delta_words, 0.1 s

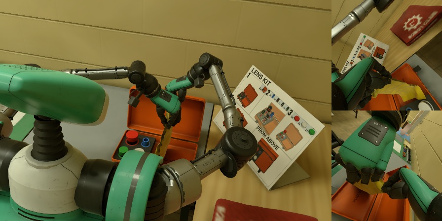R 69 733 978, -1 100 -5, -97 0 25, 0, tips 13 46 123, 21 47 124, 5 53 127, -13 47 122, -28 49 109. L 45 733 886, 3 99 16, -97 0 24, 0, tips 13 -40 125, 21 -50 125, 7 -51 126, -13 -47 122, -28 -49 110. Base. Camera 950, 3 60 80, 100 -5 0

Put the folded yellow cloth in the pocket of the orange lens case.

R right 22 down 20 near 6 tipaway 0t508537477i496480489m500485492r500501500l500501500 L right 22 down 20 near 6 tipaway 0t508455475i497523488m498512494r500500499l500500500 B500500500
